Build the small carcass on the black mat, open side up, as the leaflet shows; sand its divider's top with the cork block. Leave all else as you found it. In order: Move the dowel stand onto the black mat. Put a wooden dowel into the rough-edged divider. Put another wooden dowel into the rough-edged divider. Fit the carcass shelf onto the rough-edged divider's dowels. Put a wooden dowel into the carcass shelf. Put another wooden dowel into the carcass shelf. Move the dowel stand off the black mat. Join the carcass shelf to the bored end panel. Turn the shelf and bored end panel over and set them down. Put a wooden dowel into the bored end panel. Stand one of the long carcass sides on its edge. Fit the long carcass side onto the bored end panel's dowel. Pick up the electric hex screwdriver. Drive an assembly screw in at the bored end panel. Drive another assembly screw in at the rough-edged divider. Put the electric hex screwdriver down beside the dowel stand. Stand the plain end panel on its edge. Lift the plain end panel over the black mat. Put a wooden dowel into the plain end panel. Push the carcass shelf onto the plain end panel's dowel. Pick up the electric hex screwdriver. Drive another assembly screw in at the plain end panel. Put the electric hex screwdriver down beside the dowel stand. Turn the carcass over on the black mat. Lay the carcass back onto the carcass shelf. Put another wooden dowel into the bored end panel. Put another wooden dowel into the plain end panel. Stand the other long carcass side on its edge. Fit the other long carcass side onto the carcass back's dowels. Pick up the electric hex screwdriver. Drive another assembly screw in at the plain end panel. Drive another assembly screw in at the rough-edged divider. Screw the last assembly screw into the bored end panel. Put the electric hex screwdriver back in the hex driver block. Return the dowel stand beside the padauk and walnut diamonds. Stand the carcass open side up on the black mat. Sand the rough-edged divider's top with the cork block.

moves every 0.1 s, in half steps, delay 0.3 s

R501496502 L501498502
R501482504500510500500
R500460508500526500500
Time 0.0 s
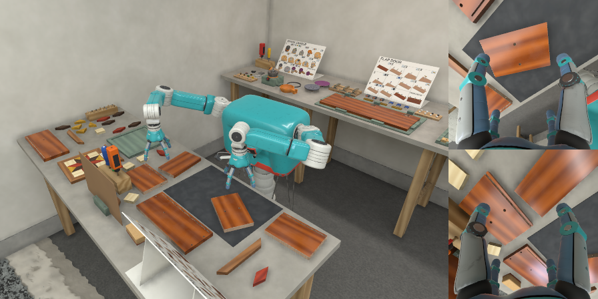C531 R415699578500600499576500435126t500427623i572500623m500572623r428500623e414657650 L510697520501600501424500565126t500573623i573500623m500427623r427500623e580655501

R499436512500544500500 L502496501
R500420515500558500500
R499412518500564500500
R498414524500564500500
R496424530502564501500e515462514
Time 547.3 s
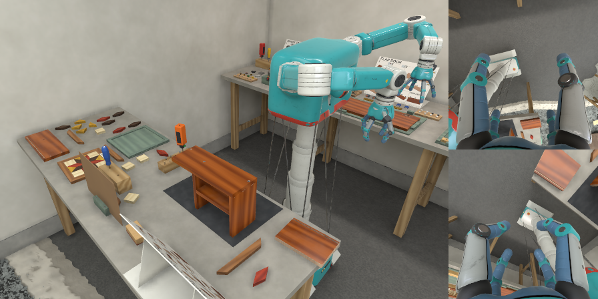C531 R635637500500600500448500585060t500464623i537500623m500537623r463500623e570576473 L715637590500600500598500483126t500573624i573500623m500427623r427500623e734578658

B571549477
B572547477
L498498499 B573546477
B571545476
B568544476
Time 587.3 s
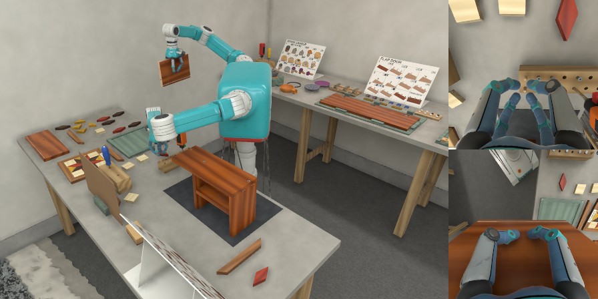C531 R424636696499600500400499496022t500483621i518500622m500518621r482500621e465603752 L412714599500600500501500600021t500518623i517500623m500483623r483500623e437642533

Ri459501459m502460459r539501466 L502494499
Ri459501459m502460459r539501466
Ri459501459m502460459r539501466
Ri459501459m502460459r539501466
Ri459501459m502460459r539501466
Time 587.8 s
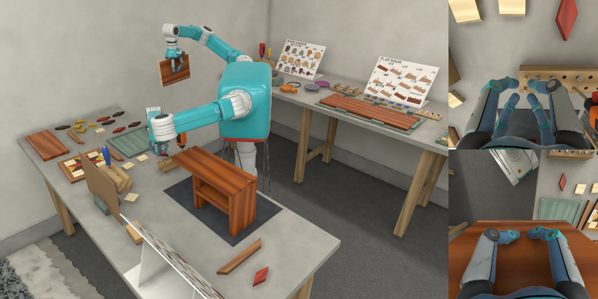C531 R424636696499600500400499496022t500483621i518500622m500518621r482500621e465603753 L412713599500600500501500600022t500518623i518500623m500482623r482500623e437642533

Ri459501459m502460459r539501466 L502502501
Ri459501459m502460459r539501466 L504516501
Ri459501459m502460459r539501466 L508532502
Ri459501459m502460459r539501466 L508542502
Ri459501459m502460459r539501466 L508546502
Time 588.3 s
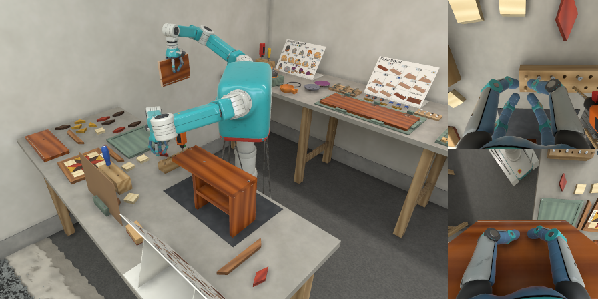C531 R424636696499600500400499496022t500483621i518500622m500518621r482500621e465603752 L412714599500600500501500600022t500518623i518500623m500482623r482500623e437643533

Ri459501459m502460459r539501466 L506536500
Ri459501459m502460459r539501466 L502522499
Ri459501459m502460459r539501466 L500508500
Ri459501459m502460459r539501466
Ri459501459m502460459r539501466 Lt500495500i495500500m500505500r504500500
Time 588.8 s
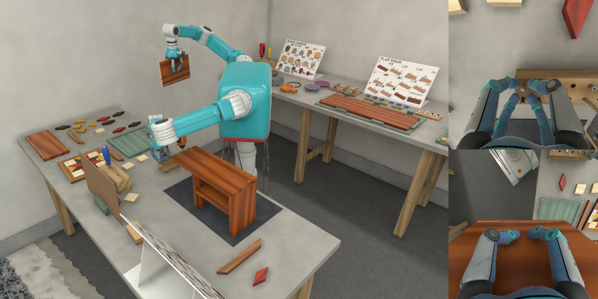C531 R424636696499600500400499496022t500483621i518500622m500518621r482500621e465603752 L413725599500600500501500600022t500518623i518500623m500482623r482500623e437649534

Ri459501459m502460459r539501466
Ri459501459m502460459r539501466 Li495500500m500505500r505500500
Ri459501459m502460459r539501466 Lt500495500i495500500m500505500r505500500
Rt501525484i459501459m502459459r539501466 Li495500500m500505500r505500500
Rt501525484i459501459m502459459r539501466 Lt500495500i495500500m500505500r505500500
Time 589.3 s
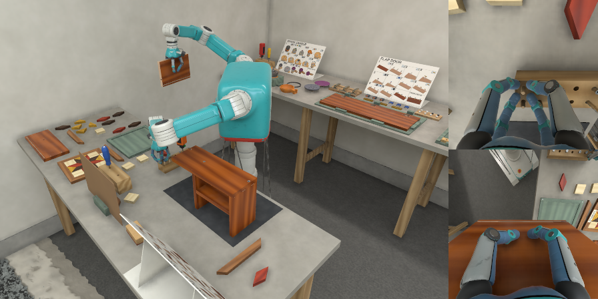C531 R424636696499600500400499496022t500483621i518500622m500518621r482500621e465603752 L413726599500600500501500600015t500514623i515500623m500486623r485500623e437649534

Rt501525484i459501459m502460459r539501466 Lt500495500i495500500m500505500r505500500
Ri459501459m502460459r538501466 Lt500495500i494500500m500501500r505500500
Ri459501459m502460459r538501466 Lt500499499i498500499m500502499r502500499
Ri459501459m502460459r538501466 Lt500489493i484500490m500517490r516500490
Ri459501459m502460459r538501466 Lt500480485i472500477m500530477r528500478
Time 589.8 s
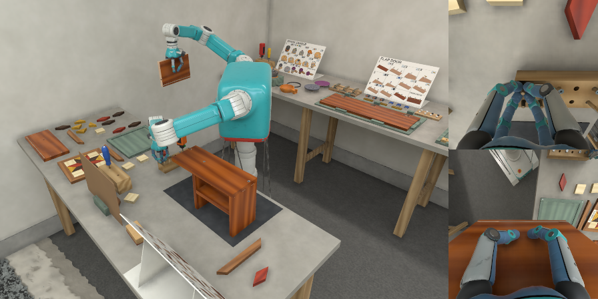C531 R424636696499600500400499496022t500483621i518500622m500518621r482500621e465603753 L413725599500600500501500600005t500509624i510500624m500490624r490500624e437649534

Ri459501459m502460459r538501466 Lt500475481i466500469m500535469r534500470
Ri459501459m502460459r538501466 Li467500470r533500471
Ri459501459m502460459r538501466 Lt500477482r532500471
Ri459501459m502460459r538501466 Lm500534470
Rt501525484i459501459m502460459r538501466 Li468500471
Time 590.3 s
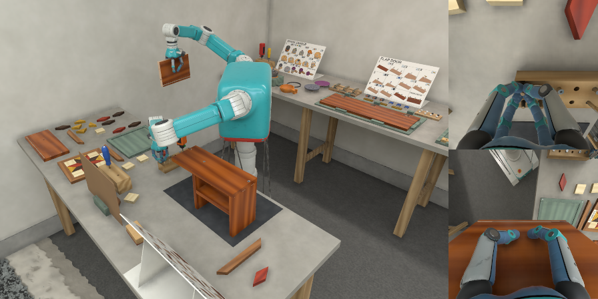C531 R424636696499600500400499496022t500483621i518500622m500518621r482500621e465603752 L413726599500600500501500600001t500506622i507500622m500492623r493500622e437649534

Rt501525484i459501459m502460459r538501466
Rt501525483i459501458m502460458r538501466
Rt501525483i459501458m502460458r538501466
Rt501525483i459501458m503460459r538501466
Rt501525483i459501458m503460459r538501466
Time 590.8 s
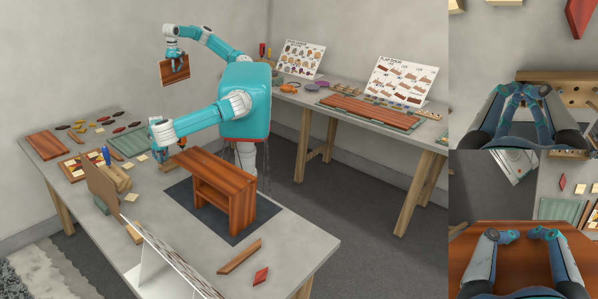C531 R424636696499600500400499496022t500483621i518500622m500518621r482500621e465603752 L413726599500600500501500600001t500506622i507500622m500492623r493500622e437649534

Rt501524483i459501458m503460459r538501466
Rt501524483i459501458m503460459r538501466
Ri459501458m503460459r538501466
Rt501524484i459501458m503460459r538501466
Rt501524484i459501458m503460459r538501466
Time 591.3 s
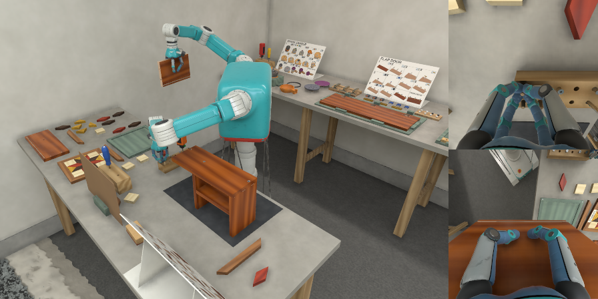C531 R424636696499600500400499496022t500483621i518500622m500518621r482500621e465603752 L413726599500600500501500600001t500506622i507500622m500492623r493500622e437649534

Rt501524484i459501458m503460459r538501466
Rt501524484i459501459m503460459r538501467
Rt501524484i459501459m503460459r538501467
Rt501524484i459501459m503460459r538501467
Rt501524484i459501459m503460459r538501467
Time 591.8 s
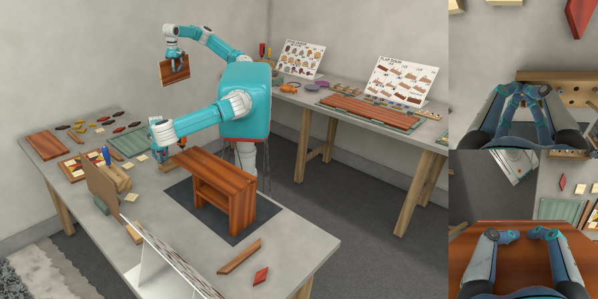C531 R424636696499600500400499496022t500483621i518500622m500518621r482500621e465603752 L413726599500600500501500600001t500506622i507500622m500492623r493500622e437649534

Rt501524484i459501459m503460459r538501467 L502496499
Rt501524484i459501459m503460459r538501467 L504486499
Rt501524484i459501459m503460459r538501467 L504470499
Rt501524484i459501459m503460459r538501467 L504440499500498500500
Rt501524484i459501459m503460459r538501467 L505412495500492500500e504448485
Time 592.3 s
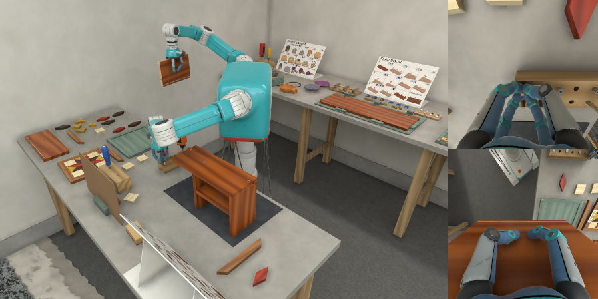C531 R424636696499600500400499496022t500483621i518500622m500518621r482500621e465603752 L413725599500600500501500600001t500506622i507500622m500492623r493500622e437649534

Rt501524484i459501459m503460459r538501467 L513388489500480500500t500478483i468499471m500535469r532499472e510436478
Rt501524484i459501459m503460459r538501467e502500501 L521376485500468500500e517430473
Rt501524484i459501459m503460459r538501467 L523372481500462500500
Rt501524484i459501459m503460459r538501467 L523370481501462498500i468499472r532499472
Rt501524484i459501458m503460459r538501467 L522370481501462498500i468499472r532499472
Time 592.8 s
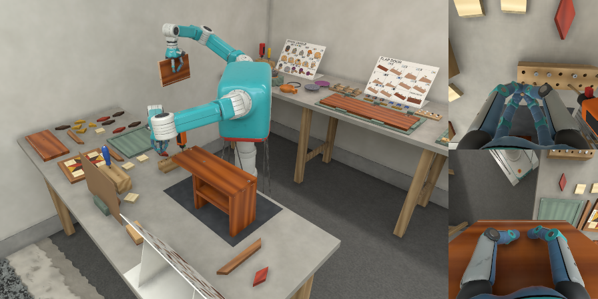C531 R424636696499600500400499496022t500483621i518500622m500518621r482500621e465602752 L415704598500600500490500600001t500506622i507500622m500492623r493500622e439635529

Rt501524484i459501458m503460459r538501467 L522372481500462500500i468499472r532499472
Rt501524484i459501458m503460459r538501467 L523372481500462500500i468499472r532499472
Rt501524484i459501458m503460459r538501467 L523376483501464498500i468499472r532499472
Rt501524484i459501458m503460459r538501467 L519394484501470498500i468499472r532499472e523448498
Rt501524484i459501458m503460459r538501467 L516416488500476500500i468499472r532499472
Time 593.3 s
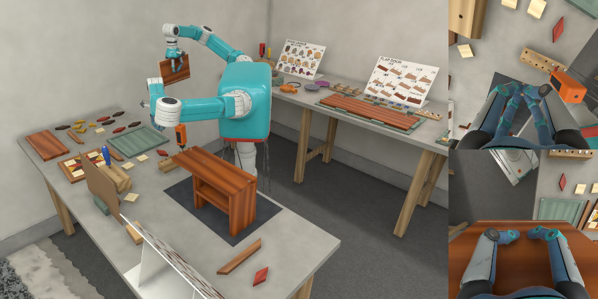C531 R424636696499600500400499496022t500483621i518500622m500518621r482500621e465602752 L420669592500600500455500589001t500506622i507500622m500492623r493500622e447617524

Rt501524484i459501458m503460459r538501467 L510454492500486500500t500480485i470498475m500532472r529498475
Rt501524484i459501458m503460459r538501467 Lt500485490i476498482m500527479r524498482
Rt501524484i459501458m503460459r538501467 L500496500i476498482r524498482
Rt501524484i459501458m503460459r538501467 Li476498482r524498482
Rt501524484i459501458m503460459r538501467 Li475498482r524498482
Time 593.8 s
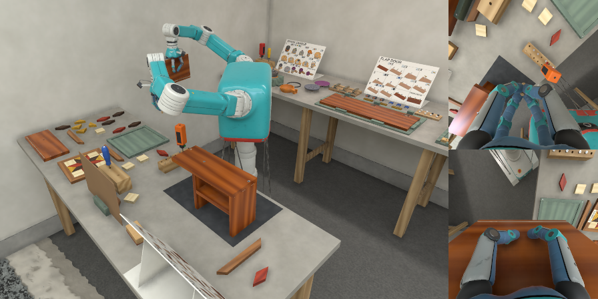C531 R424636696499600500400499496022t500483621i518500622m500518621r482500621e465602752 L424647589500600500437500577001t500506622i507500622m500492623r493500622e451609523

R504484499t501524484i459501458m503460459r538501467e488510499 L502488501i475498482r524498482e489508501
R502466499t501524484i459501458m503460459r538501467e478512498 L502470499i475498482r524498482e481508503
R501456498t501524484i459501458m503460459r538501467e478502496 L501458498i475498482r524498483e480498505
R502454501t501524484i459501458m503460459r538501467e483494495 L502456501i475498482r524498483e484490506
R504460499t501524484i459501458m503460459r538501467e483496494 L504462501498500499500i475498482r524498483e486492507
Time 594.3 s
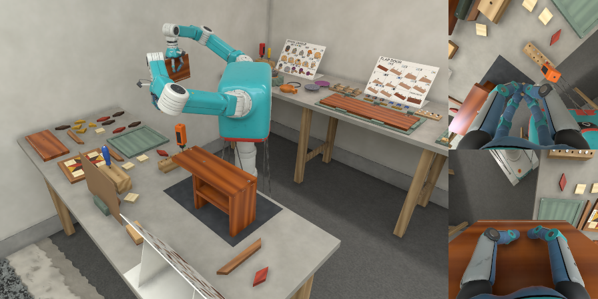C531 R425634695499600500400499496022t500483621i518500622m500518621r482500621e463604752 L424645589500600500437500578001t500507622i508500623m500492623r493500622e449610524

R504474499t501524484i459501458m503460459r538501467e485506494 L502476499i475498482r524498482e486504507
Rt501524484i459501458m503460459r538501467e491512496 Li475498482r524498482e491512504
R500496500t501524484i459501458m503460459r538501467 Li475498482r524498482
Rt501524484i459501458m503460459r538501467 Li475498482r524498482
Rt501524484i459501458m503460459r538501467 Li475498482r524498482
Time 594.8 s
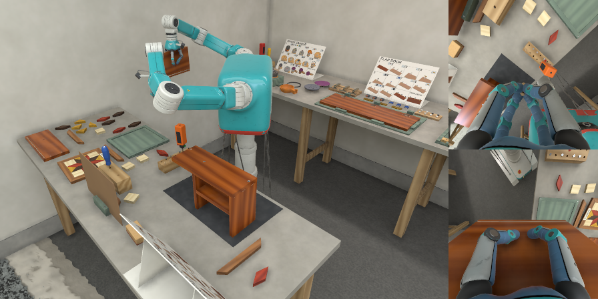C531 R425625695499600500400499496022t500483621i518500622m500518621r482500621e459604751 L423637589500600500437500578001t500507622i508500623m500492623r493500622e445609525

R504494499t501524484i459501458m503460458r538501467 Li475498482r524498482
Rt501524484i459501458m503460458r538501467 Li475498482r524498482 B497500495
Rt501524484i459501458m503460458r538501467 Li475498482r524498482 B488500481
Rt501524484i459501458m503460458r538501467 Li475498482r524498482 B477501463
R514490502t501524484i459501458m503460458r538501467 L512494501i475498482r524498482 B470500450
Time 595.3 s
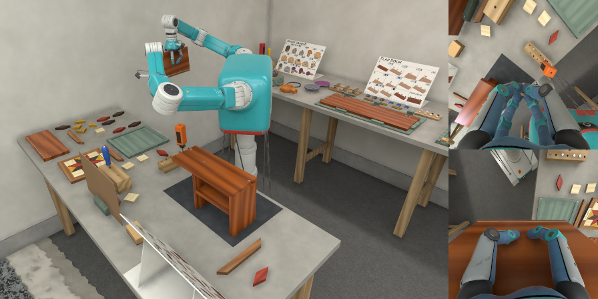C531 R424626696499600500400499496022t500483621i518500622m500518621r482500621e460605751 L423637589501600500437501578001t500507622i508500623m500492623r493500622e445609525

R512492501t501524484i459501458m503460458r538501467 Li475498482r524498482 B468499445
Rt501524484i459501458m503460458r538501467 L500498500i475498482r524498482 B471497445
Rt501524484i459501458m503460458r538501467 Li475497482r524497482 B481496454
Rt501524484i459501458m503460458r538501467 Li475497482r524497482 B492496469
Rt501524484i459501458m503460458r538501467 Li475497482r524497482 B498495488
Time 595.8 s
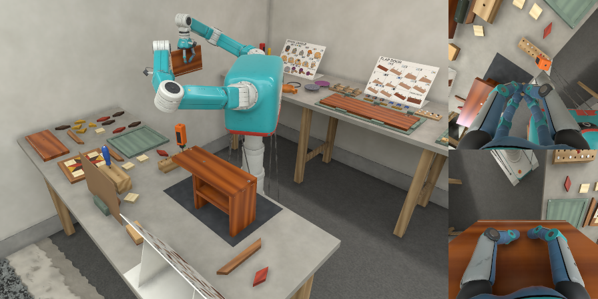C531 R446625703498600501400498508022t500483621i518500622m500518621r482500621e489605754 L432636598500600500447500585001t500507622i508500623m500492623r493500622e445609533

R495496497t501524484i459501458m503460458r538501467 L499500496i475497482r524497482 B499495507
Rt501524484i459501458m503460458r538501467 Li475497482r524497482 B499495521
Rt501524484i459501458m503460458r538501467 Li475497482r524497482 B499495534
R505494497t501524485i459501458m503460459r538501468 Li475497482r524497482 B499496543
Rt501524485i459501458m503460459r538501468 L499498498i476497482r524497482 B499497550
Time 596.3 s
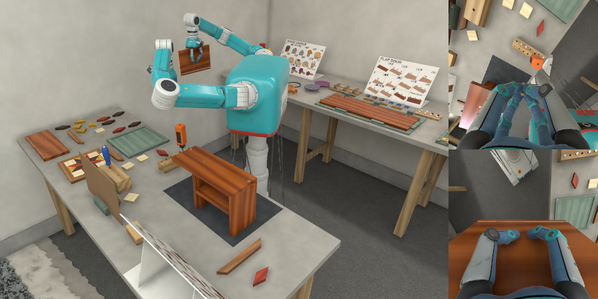C531 R451626707499600500401499513022t500483621i518500622m500518621r482500621e493605755 L432637602501600499451501587001t500507622i508500623m500492623r493500622e444609534

Rt501524485i459501458m503460459r538501468 Li476497482r524497482 B499499557
R501496498t501524484i459501458m503460458r538501467 Li475497482r524497482 B499500561
Rt501524484i459501458m503460458r538501467 Li475497482r524497482 B499503564
Rt501524484i459501458m503460459r538501468 Li476497482r524497482 B500505568
Rt501524484i459501458m503460459r538501468 L501498498i476497482r524497482 B501507574
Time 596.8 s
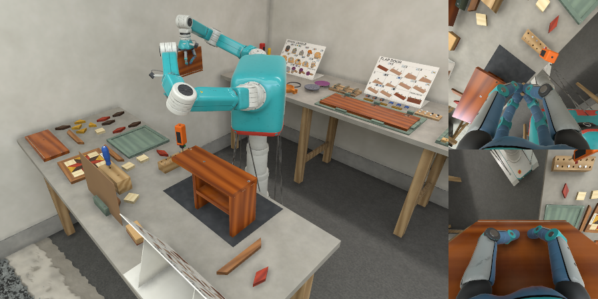C531 R441625691499600500400499495022t500483621i518500622m500518621r482500621e472605746 L441637585501600500436501577001t500507622i508500623m500492623r493500622e466609520

R501496498t501524484i459501458m503460459r538501468 Li476497482r524497482 B501509577
Rt501524485i459501458m503460459r538501468 Li476497482r524497482 B501512578
Rt501524485i459501458m503460459r538501468 Li476497482r524497482 B501515577
Rt501524484i459501458m503460459r538501468 L501498498i476497482r524497482 B501518575
Rt501524484i459501458m503460459r538501468 Li476497482r524497482 B501521570
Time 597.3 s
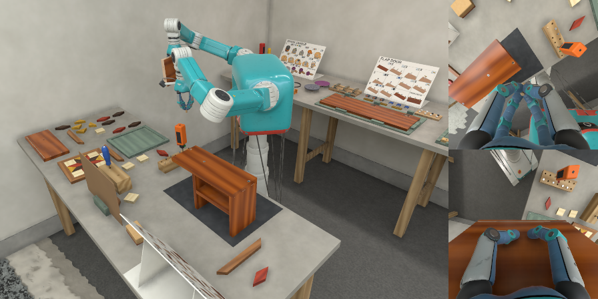C531 R429626665499600500405499468022t500483621i518500622m500518621r482500621e443605725 L459637563501600500417501556001t500507622i508500623m500492623r493500622e502609507

Rt501524484i459501458m503460459r538501468 Li476497482r524497482 B500524567
Rt501524485i459501458m503460459r538501468 Li476497482r524497482 B499527562
Rt501524485i459501458m503460459r538501468 Li476497482r524497482 B499530561
Rt501524485i459501458m503460459r538501468 Li476497482r524497482 B499532559
Rt501524484i459501458m503460458r538501468 Li476497482r524497482 B498535549
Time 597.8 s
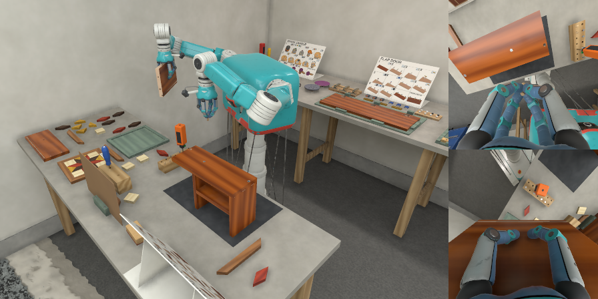C531 R424626633499600500419499441022t500483621i518500622m500518621r482500621e419605695 L483637545501600500404501529001t500507622i508500623m500492623r493500622e540610504

Rt501524484i459501458m503460459r538501468 Li476497482r524497482 B498537541
Rt501524484i459501458m503460459r538501468 Li476497482r524497482 B497539537
Rt501524484i459501458m503460458r538501468 Li476497482r524497482 B497542527
Rt501524484i459501458m503460458r538501468 Li476497482r524497482 B496543524
Rt501524484i459501458m503460458r538501468 Li476497482r524497482 B496544517
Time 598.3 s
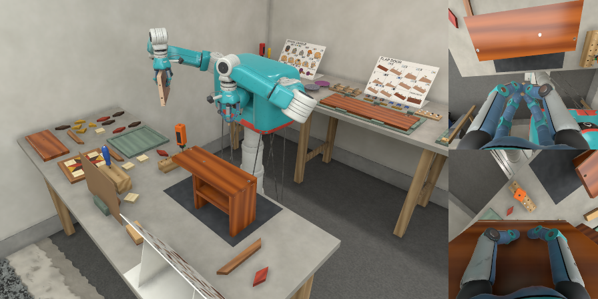C531 R426626607499600499436499423022t500483621i518500622m500518621r482500621e407605669 L504637535501600500400501506001t500507622i508500623m500492623r493500622e567609509

Rt501524484i459501458m503460458r538501468 L501496504i476497482r524497482 B496545515
Rt501524484i459501458m503460458r538501468 Li476497482r524497482 B497545513
Rt501524484i459501458m503460458r538501468 Li476497482r524497482
Rt501524484i459501457m503460458r538501468 Li476497482r524497482
Rt501524484i459501457m503460458r537501468 Li476497482r524497482
